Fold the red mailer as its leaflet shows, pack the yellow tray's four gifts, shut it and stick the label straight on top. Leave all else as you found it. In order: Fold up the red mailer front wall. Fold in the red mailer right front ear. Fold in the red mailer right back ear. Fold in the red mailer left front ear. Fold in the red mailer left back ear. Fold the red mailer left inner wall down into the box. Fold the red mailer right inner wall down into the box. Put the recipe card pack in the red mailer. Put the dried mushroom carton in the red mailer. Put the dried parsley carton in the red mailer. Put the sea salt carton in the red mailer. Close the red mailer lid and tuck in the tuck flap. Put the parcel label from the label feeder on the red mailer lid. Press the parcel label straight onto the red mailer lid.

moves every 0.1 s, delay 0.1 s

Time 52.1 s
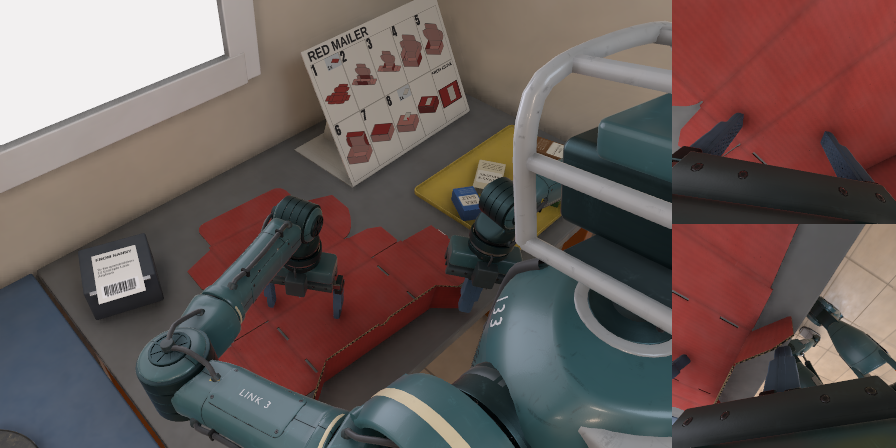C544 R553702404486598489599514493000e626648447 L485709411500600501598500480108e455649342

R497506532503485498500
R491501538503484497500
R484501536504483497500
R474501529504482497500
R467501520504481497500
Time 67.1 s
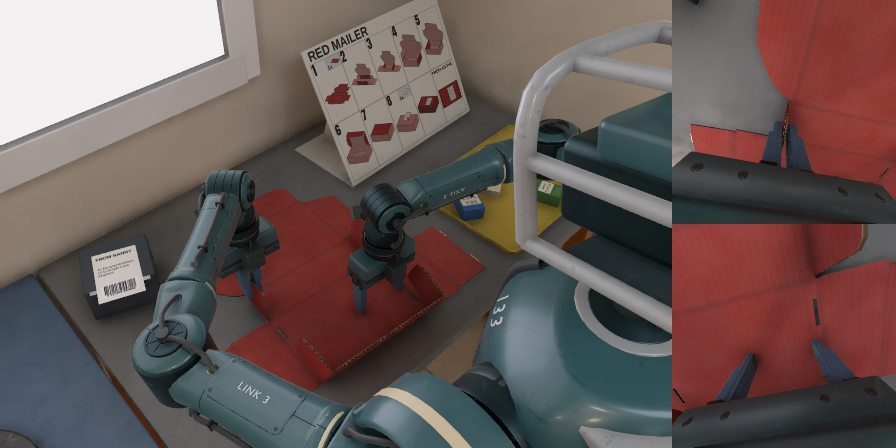C544 R518707417499600500578500562076e587647446 L462701413506599492579500562008e455644343

hold
hold
hold
L498504502
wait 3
L499501501500500500492
hold
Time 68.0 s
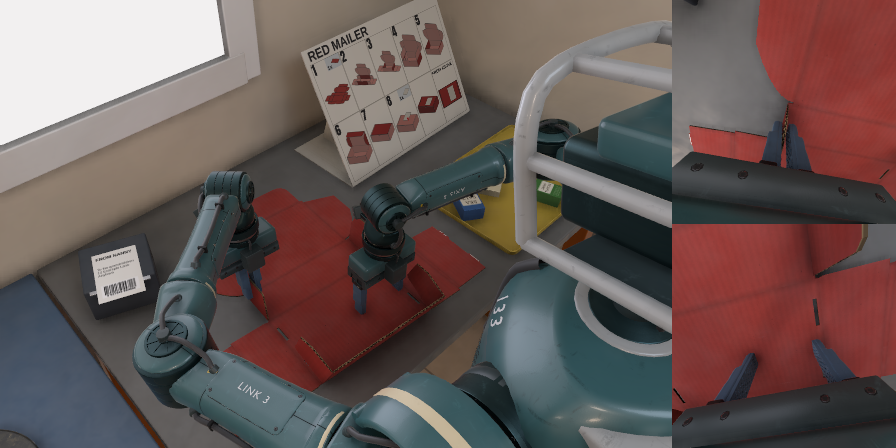C544 R518707417499600500578500562076e587647446 L462701413506599492579500562004e455645343

L499502501
hold
L499502501
hold
L501499499502500502500
L504493494507500506500
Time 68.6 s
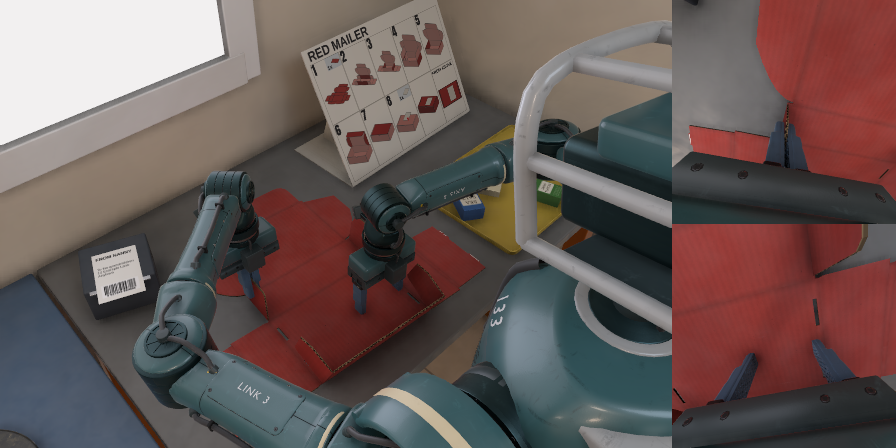C544 R518707417500600500578500562076e587647446 L462701413505600494578500562002e454645342

L508489488511500508500e483492473
L512488485511501508500e484492471
L514489483510501508500
L515492483511501509500
L516496482511502509500
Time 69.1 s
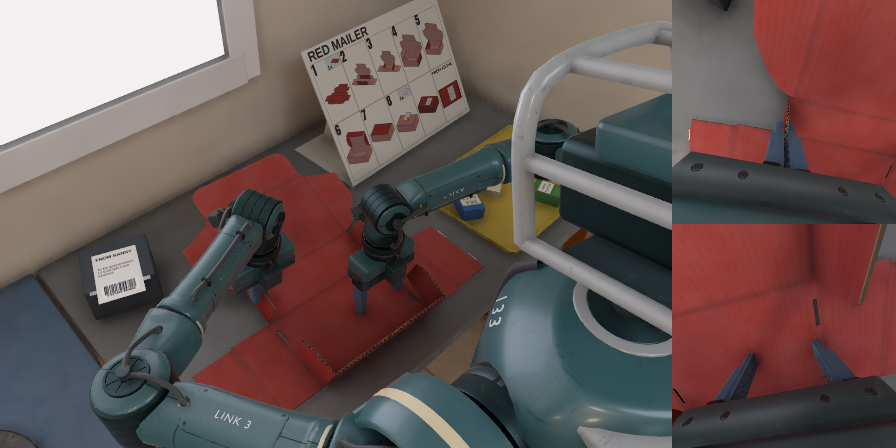C544 R518707416500600500577500564076e587647445 L467696406485597517577500563003e446643327

L517500482510502508500
L517504482510502508500
L516509482510502508500
R501511503500505500511 L515514483509502508500
R501499504500510500500 L514518484509502509500
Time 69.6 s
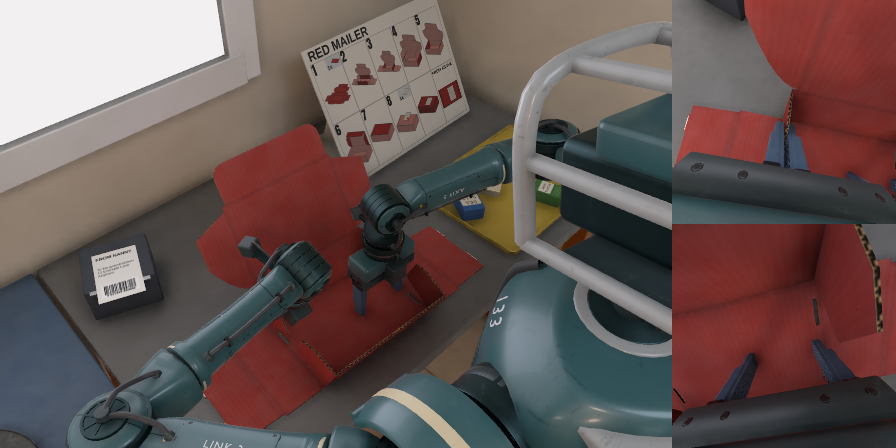C544 R518707417500600500579500562082e587647446 L474697397467584542578499563002e444646318

R501489504500514499500 L512519487507502507500
R500483502500517500500 L508518491
R500484501500518501500 L504515496498501499500
R500486501500518500500 L502513499
R499486501500518500500 L501513500
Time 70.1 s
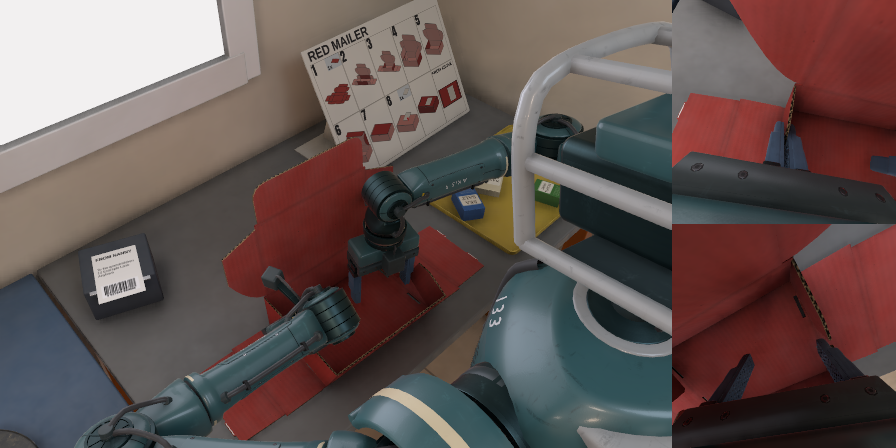C544 R519700417500600500593500537087e588644446 L477701394462579548578500563003e445650315

R499487501500518500500
R500487501500518500500 L499509500
R500487501500518500500
R500487502500517500500
R499487502500517500500
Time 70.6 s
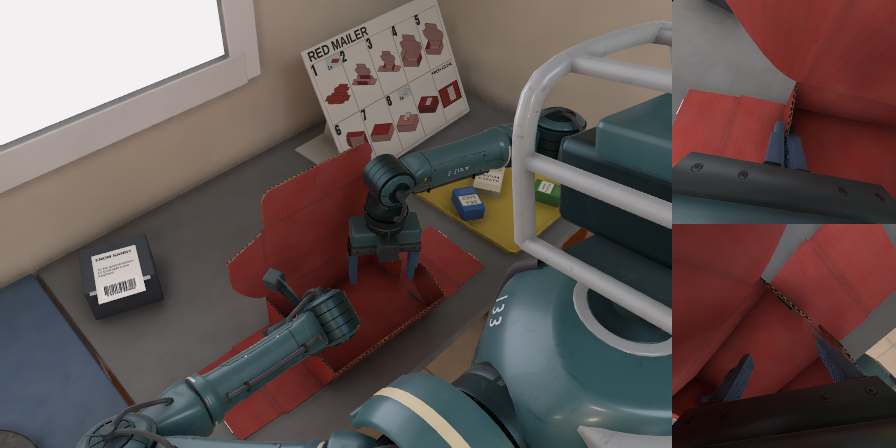C544 R519691418500600500600500501087e588641447 L477702394463580548579500562002e445651315

R500487501500518500500
R501487501500518500500
R503488502499517500500
R505489504499517500500
R507491505500518500500
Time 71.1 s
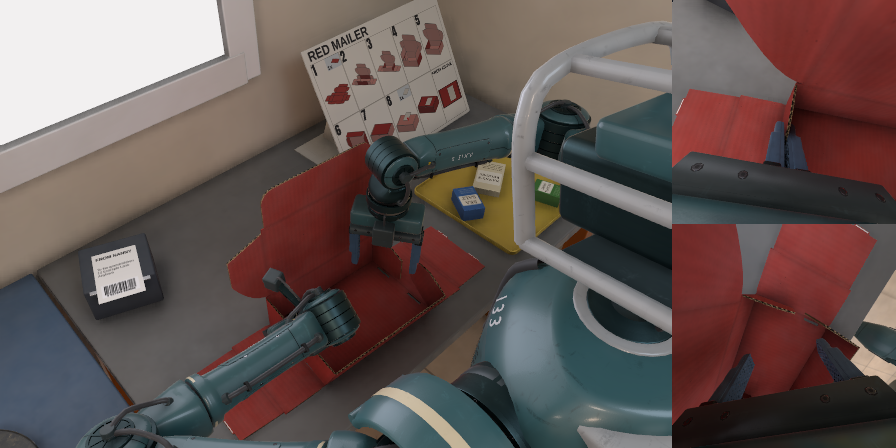C544 R520685419500600500596500471087e589638447 L477702394463580548579500562002e445651315

R509494506500518499500
R511497506500517499500
R513499506500517500500e514497503
R513500506500518500500e515497503
R512501507500518500500e513500502
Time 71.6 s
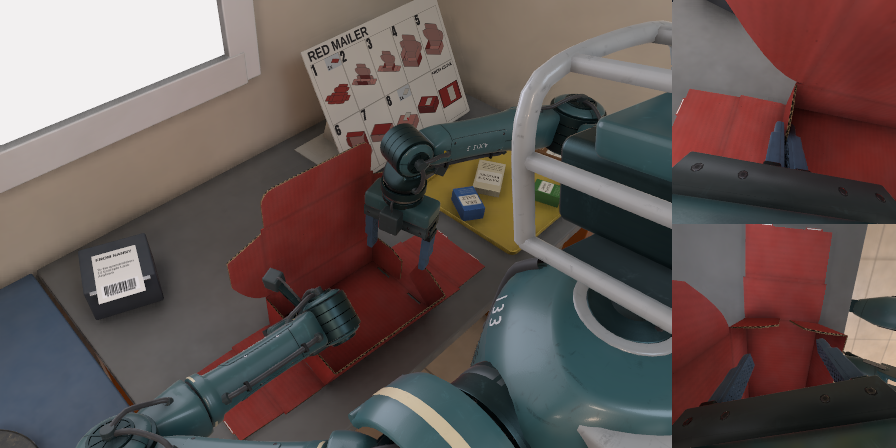C544 R527682422500600500578500438087e596637449 L477702394463580548579500562002e445651315

R510504506500517500500e513501502
R508508504500517500500
R504509503500514500500
R501506501500507499500
hold
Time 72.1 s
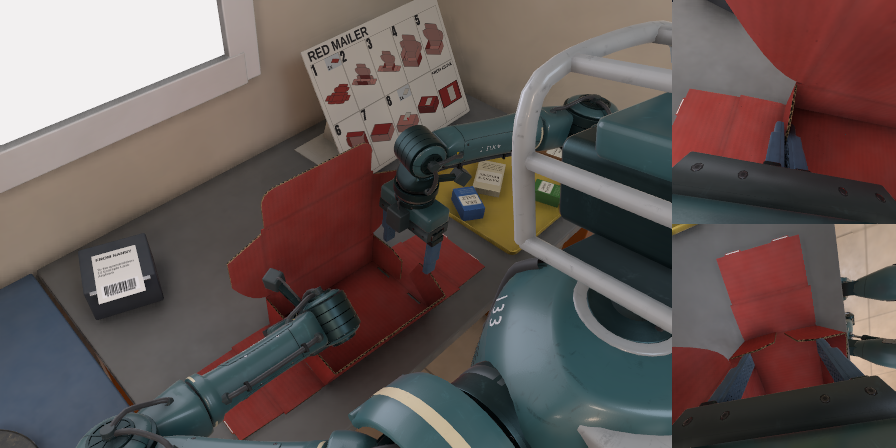C544 R530685423500600500562500421087e600638449 L477702394463580548579500562002e445651315

R499500500500500500500
R499500501
R500504501
R501510500499499500500
R501513500499498500486
R498512503500499500500
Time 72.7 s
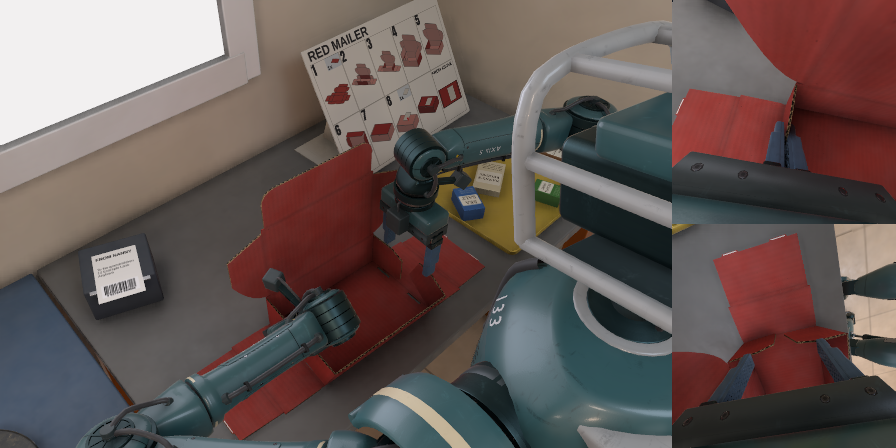C544 R531687423500600500563500422087e600639449 L477702394463580548579500562002e445651315

R496513505500500499478
R496514505
R497514505501500500491 L499506501498500499520
R498514503 L499504501
R498514502 L500497500
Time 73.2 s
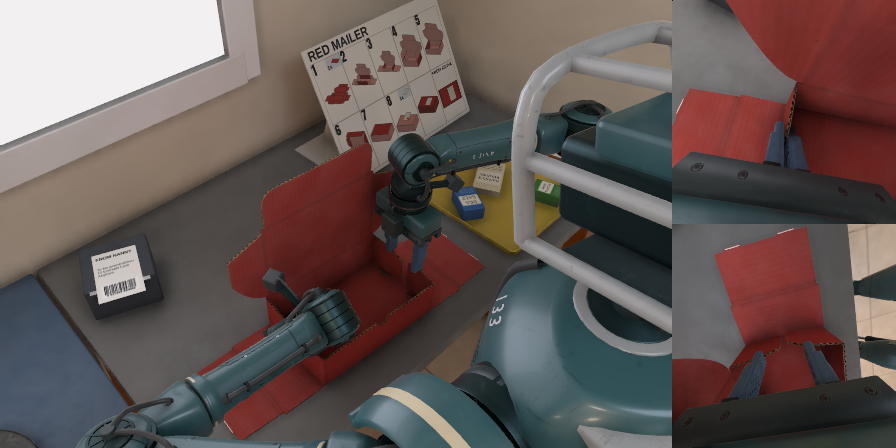C544 R529690426500600500563500422050e599641449 L477703394463580547579500562012e445651316

R498517502499500500500 L503491497
R499518502 L505486493e498491500
L509479488e497488500
R499518502 L504477484497500498540
L490481481492500493500
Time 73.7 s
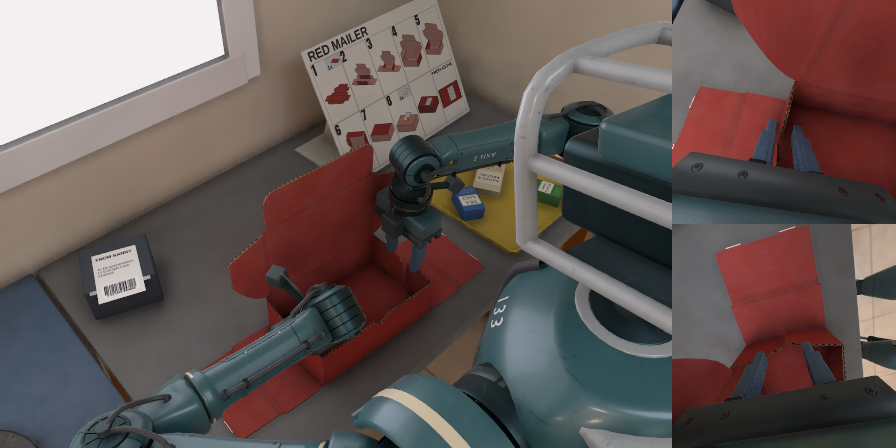C544 R529691426499600501563501422049e599641449 L481695389464581546579500562022e444646314

L479487480488500489500
L473491481487500488500
L471495482488501488500
L471499482488501488500
L471505482488500488500
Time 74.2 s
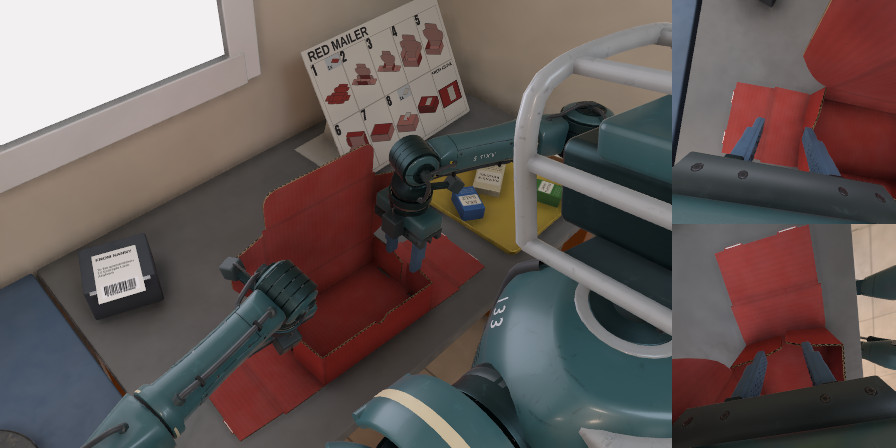C544 R529691426499600501563501422049e599641449 L467689377484595526579497562062e442639296

L473512483488500488500
L477520484487500488500e501500491
L482527486487500489500e500501497
L488532490490500491500
L494535496
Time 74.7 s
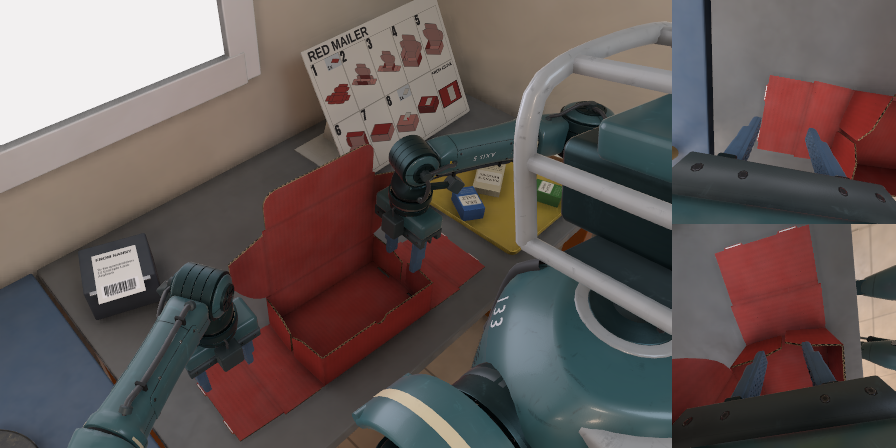C544 R529691426499600501563501422049e599641449 L457698368503600507578494563062e442639292

L498532500498500499500
L500524501
L500514502
L499507502
hold
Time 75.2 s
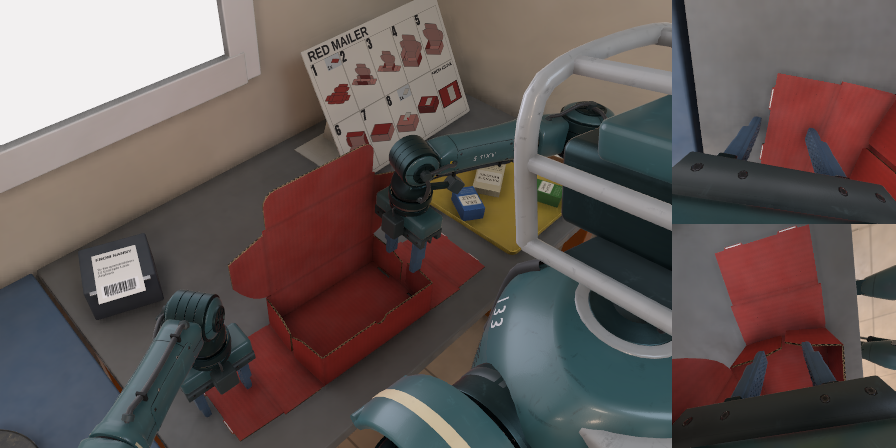C544 R529691426499600501563501422049e599641449 L456709367504600504578494563062e443643293

hold
L503505505
L506503507
L507503509
L507503508
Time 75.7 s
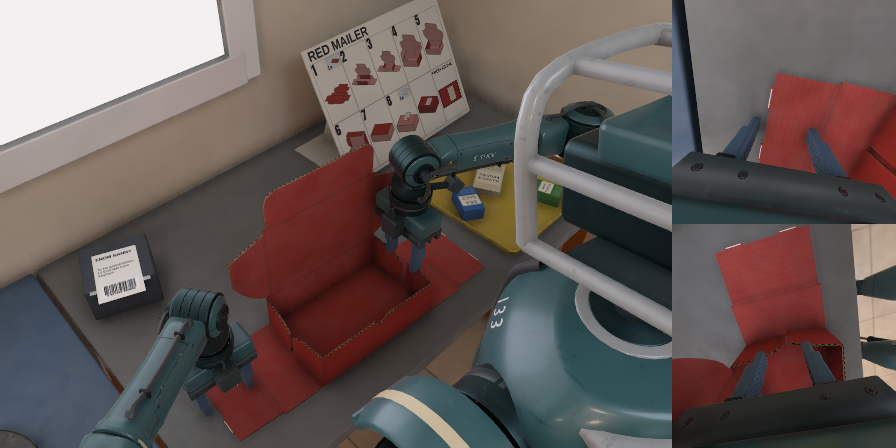C544 R529691426499600501563501422049e599641449 L457709368504600503578495563064e442643295

hold
hold
L503500504
L503497504
L504494505
